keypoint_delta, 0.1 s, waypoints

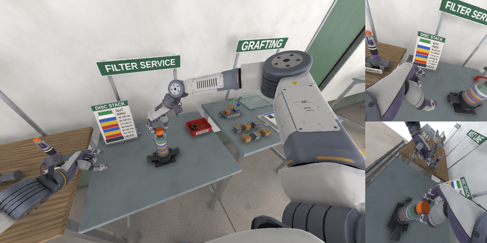R -113 413 418, 1 100 0, -99 1 -15, 29, tips 14 24 124, 24 68 126, 6 67 125, -10 41 57, -21 40 52. L -338 457 288, 59 64 49, 63 1 -77, 49, tips 15 -3 124, 15 -90 126, 6 -43 74, -10 -40 66, -21 -39 60. Base. Camera 649, 0 65 76, 100 0 0

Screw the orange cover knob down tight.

R500500499485501486516501511t504515496i499490497m500494498r500500500l501499500 L499501500499499503504499496t500501500i500499500m500501499r500500500l500500500 B500500500
